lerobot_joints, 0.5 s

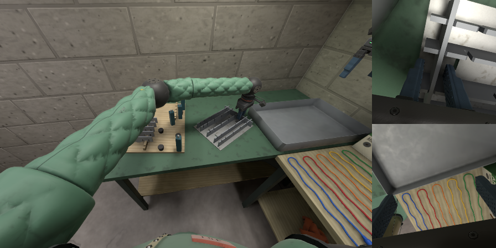R joints -3 109 10 97 109 -93 10, 624 -715 350, 0 0 -100, 0 -100 0, 110. L joints 85 -10 -94 67 86 -85 -67, 747 -374 35, -1 0 -100, -58 82 0, 28. Torso joints 598. Base. Head -2 43. Camera 144 -12 561, 72 -2 -69, -3 -100 -1
{"right_j1.pos": -3.2, "right_j2.pos": 108.5, "right_j3.pos": 9.6, "right_j4.pos": 96.8, "right_j5.pos": 108.8, "right_j6.pos": -93.4, "right_j7.pos": 9.5, "right_grip.pos": 100, "left_j1.pos": 84.8, "left_j2.pos": -10.2, "left_j3.pos": -94.2, "left_j4.pos": 66.7, "left_j5.pos": 86.5, "left_j6.pos": -84.5, "left_j7.pos": -67.5, "left_grip.pos": 25, "t1.pos": 598.4, "forward.pos": 0.0, "left.pos": 0.0, "turn_left.pos": 0.0, "pan.pos": -1.7, "tilt.pos": 43.5}

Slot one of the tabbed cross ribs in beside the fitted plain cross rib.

{"right_j1.pos": -3.2, "right_j2.pos": 108.5, "right_j3.pos": 9.6, "right_j4.pos": 96.9, "right_j5.pos": 108.7, "right_j6.pos": -93.4, "right_j7.pos": 9.6, "right_grip.pos": 100, "left_j1.pos": 87.6, "left_j2.pos": -8.7, "left_j3.pos": -92.8, "left_j4.pos": 69.5, "left_j5.pos": 88.6, "left_j6.pos": -86.4, "left_j7.pos": -65.4, "left_grip.pos": 25, "t1.pos": 599.1, "forward.pos": 0.0, "left.pos": 0.0, "turn_left.pos": 0.0, "pan.pos": -1.8, "tilt.pos": 43.5}
